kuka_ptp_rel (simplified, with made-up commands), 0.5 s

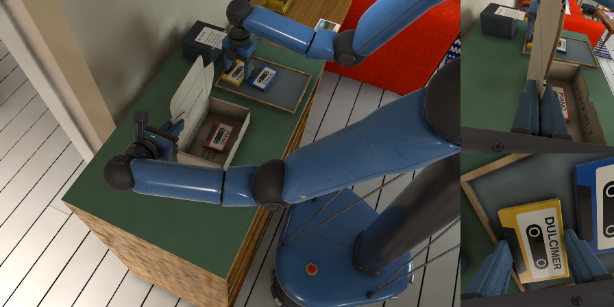R joints 1 18 83 0 -101 -78, 545 -219 25, 0 0 -100, -98 22 0, 63. L joints 14 31 61 68 -108 86, 581 136 156, -9 -92 -37, -100 9 2, 7. Torso joints 743. Base. Camera 261 594 903, 19 -49 -85, -93 -36 0

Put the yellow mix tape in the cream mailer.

R: PTP_REL {A1 -3.60, A2 -2.35, A3 17.42, A4 0.34, A5 -10.73, A6 -1.34}
R: GRIP(60.3)
L: PTP_REL {A1 0.06, A2 -0.05, A3 0.11, A4 0.04, A5 -0.07, A6 0.02}
L: GRIP(0.0)
